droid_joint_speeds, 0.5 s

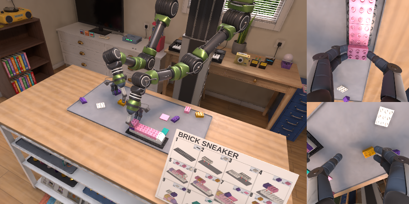R joints 9 27 94 38 -104 123, 607 -245 972, -1 -2 -100, -45 -89 2, 76, tips 0 -47 145, 12 46 146, -12 46 146. L joints -28 50 45 -18 -63 -151, 710 -84 933, -4 1 -100, 100 -3 -4, 41, tips 0 29 144, 12 -30 146, -12 -30 147. Torso joints 622. Base. Camera 1371 286 1662, -73 -30 -61, -43 90 8

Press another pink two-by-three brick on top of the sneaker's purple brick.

[0.00, 0.00, 0.01, 0.00, 0.00, 0.00, 0.39, 0.000, 0.000, 0.000, 0.000, 0.000, 0.000, 0.000, 0.000, 0.000, 0.02, -0.04, 0.16, 0.01, -0.11, -0.03, 0.58, 0.000, 0.052, 0.012, 0.000, -0.048, 0.009, 0.000, -0.049, 0.009, 0.000, 0.000, 0.000, 0.000]
